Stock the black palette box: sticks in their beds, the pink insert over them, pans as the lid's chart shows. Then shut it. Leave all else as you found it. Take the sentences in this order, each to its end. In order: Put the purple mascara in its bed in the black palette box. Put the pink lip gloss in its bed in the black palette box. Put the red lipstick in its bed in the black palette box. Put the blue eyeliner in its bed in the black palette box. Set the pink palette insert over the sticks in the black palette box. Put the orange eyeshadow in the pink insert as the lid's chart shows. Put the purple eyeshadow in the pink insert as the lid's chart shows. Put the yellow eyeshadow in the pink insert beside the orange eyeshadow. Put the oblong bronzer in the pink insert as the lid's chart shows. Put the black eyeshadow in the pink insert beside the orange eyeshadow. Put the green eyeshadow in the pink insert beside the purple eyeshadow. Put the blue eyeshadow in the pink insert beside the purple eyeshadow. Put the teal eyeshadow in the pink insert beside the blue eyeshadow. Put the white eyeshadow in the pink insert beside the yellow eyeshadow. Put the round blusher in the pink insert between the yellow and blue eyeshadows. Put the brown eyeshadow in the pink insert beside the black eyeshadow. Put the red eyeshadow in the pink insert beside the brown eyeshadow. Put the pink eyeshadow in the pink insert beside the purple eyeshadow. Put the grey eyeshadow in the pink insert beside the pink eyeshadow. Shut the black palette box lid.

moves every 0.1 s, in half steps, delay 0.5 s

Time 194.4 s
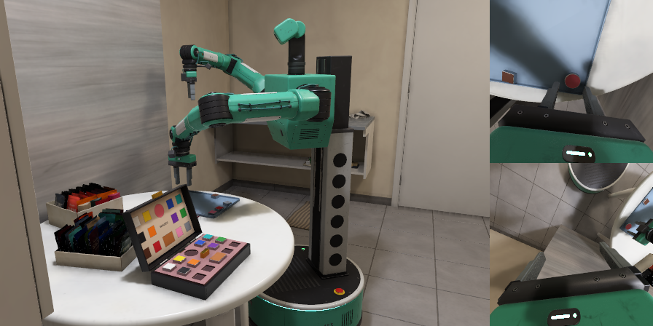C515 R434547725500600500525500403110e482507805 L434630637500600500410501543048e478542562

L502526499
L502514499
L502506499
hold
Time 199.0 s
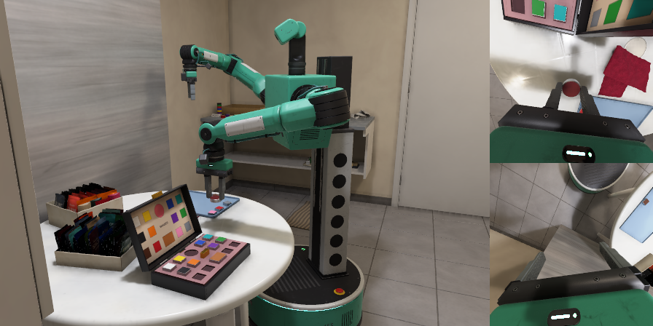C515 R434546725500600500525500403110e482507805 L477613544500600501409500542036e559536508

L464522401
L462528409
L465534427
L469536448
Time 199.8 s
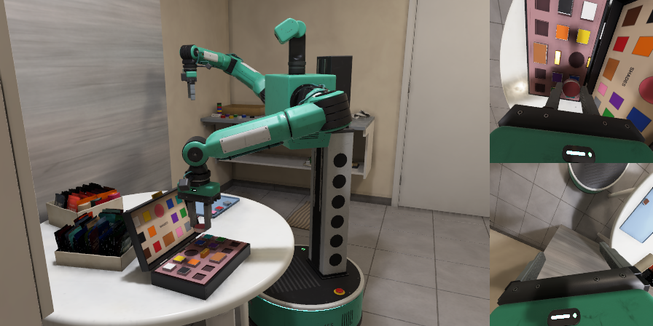C515 R434546725500600500525500403110e482507805 L469618498501600501409500542036e557538508

hold
L501500502
hold
hold
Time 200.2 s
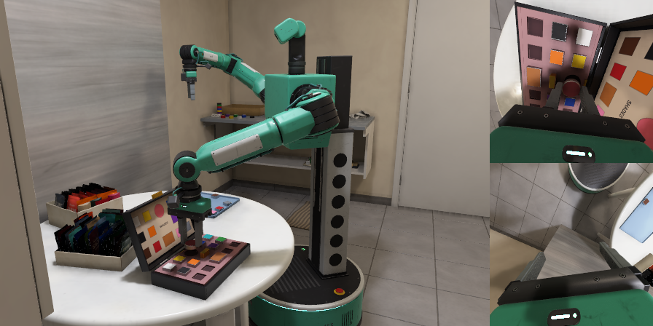C515 R434546725500600500525500403110e482507805 L464626490501600500409500542036e550540509

hold
hold
hold
L501496504
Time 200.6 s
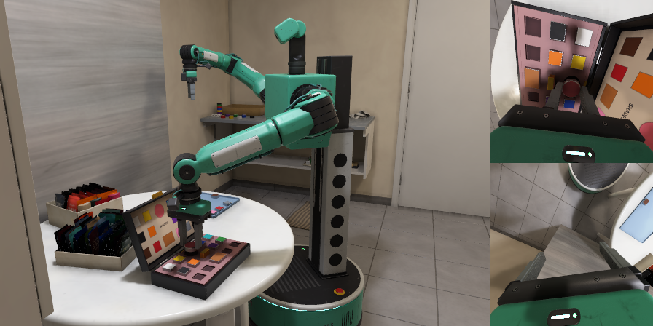C515 R434546725500600500525500403110e482507805 L464627490500600500409500542036e549540509

hold
L501496504
hold
hold
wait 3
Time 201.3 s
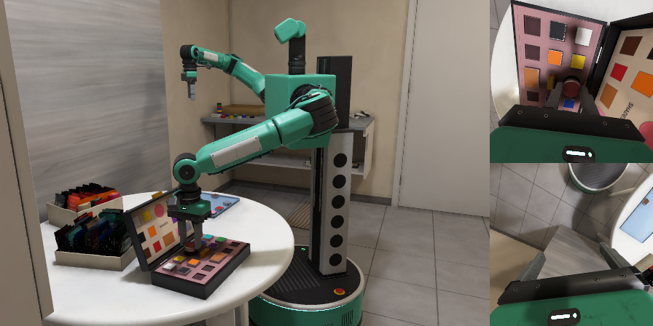C515 R434546725500600500525500403110e482507805 L464627490500600500409500542036e549540509

L502508499500502500500
L501518497
L502516499
L500510500e492498503
L501506502e492496503
L501502502
hold
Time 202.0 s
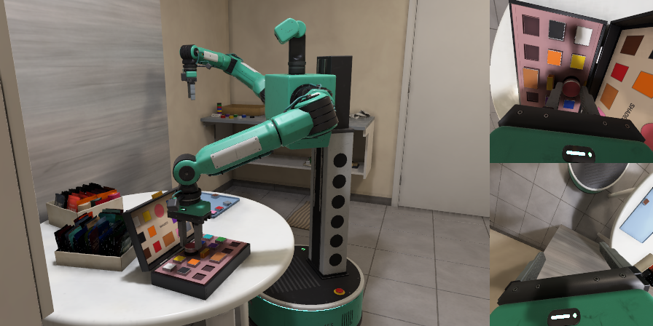C515 R434546725500600500525500403110e482507805 L464628490501600500410500543036e549540509

hold
hold
hold
hold
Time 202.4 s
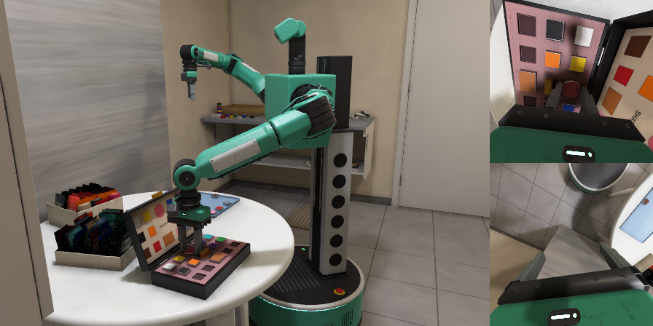C515 R434547725500600500525500403110e482507805 L464631490500600500410500543036e548540509

L503500501500500500510
L503500501500500500508
hold
L501496502
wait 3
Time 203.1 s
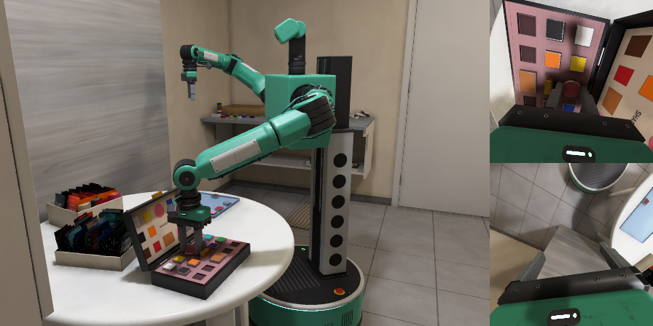C515 R434546725500600500525500403110e482507805 L464631490500600500410500543040e548541509

L500488500
L501480502
L506472508
L515468519
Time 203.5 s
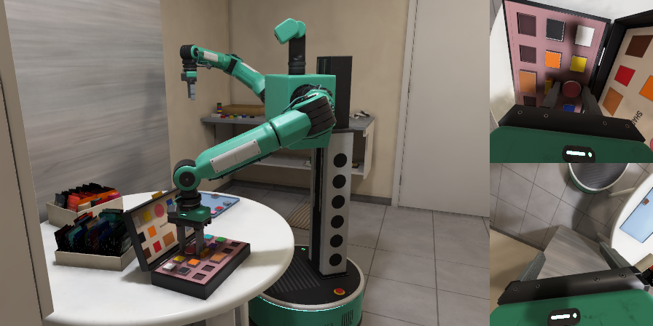C515 R434546725500600500525500403110e482507805 L464631490500600500410500543044e548541509

L528468541
L540468565500502500496
L545468583
L544470593500502500496
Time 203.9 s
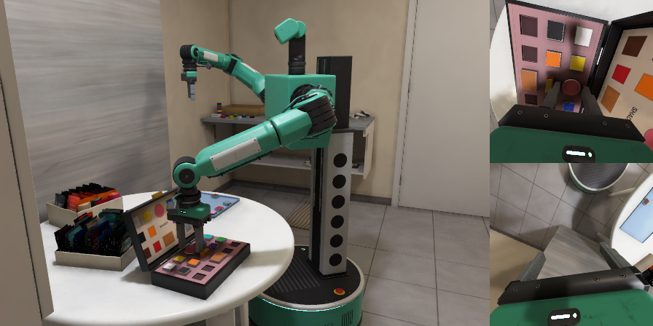C515 R434546725500600500525500403110e482507805 L464628490500600500410500543044e548540509

L540474601500504500500
L535478604
L527482607502504499500e506490501
L521486609502506499500
